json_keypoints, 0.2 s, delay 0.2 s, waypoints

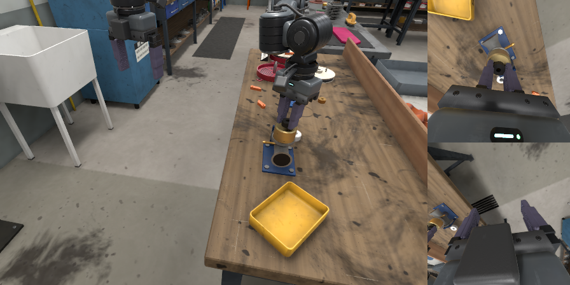R 461 48 249, 0 0 -100, 0 -100 0, 94. L 348 402 139, 0 0 -100, -42 -91 0, 25. Base. Camera 898 453 483, -70 -33 -63, -43 90 1
{"right": {"points": [460.6, 48.3, 369.1, 460.7, 105.3, 249.1, 460.7, -8.7, 249.1]}, "left": {"points": [347.8, 402.6, 258.7, 338.6, 381.6, 138.8, 357.5, 422.8, 138.7]}, "base": [0.0, 0.0, 0.000]}

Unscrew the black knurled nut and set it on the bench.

{"right": {"points": [460.3, 48.4, 369.3, 460.3, 105.4, 249.3, 460.3, -8.6, 249.2]}, "left": {"points": [348.5, 402.9, 259.2, 352.7, 393.8, 139.2, 343.8, 411.8, 139.2]}, "base": [-0.3, -0.1, 0.000]}
